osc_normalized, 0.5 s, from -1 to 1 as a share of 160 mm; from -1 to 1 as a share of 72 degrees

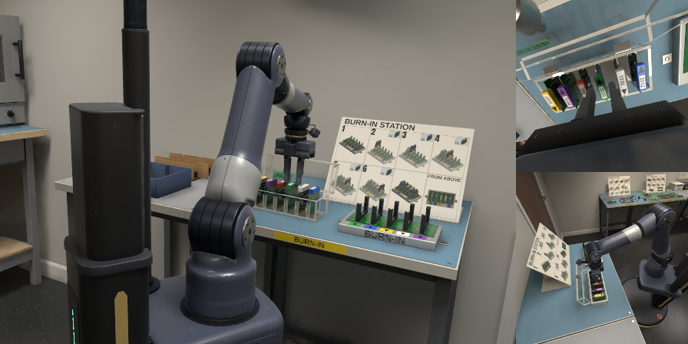R 460 301 99, -1 0 -100, 45 -89 0, 27. Base. Camera -360 -769 431, 53 82 -23, 84 -54 4

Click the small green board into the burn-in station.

[0.001, 0.000, -0.092, 0.000, 0.000, 0.000, 0.51, 0.000, 0.000, 0.000]
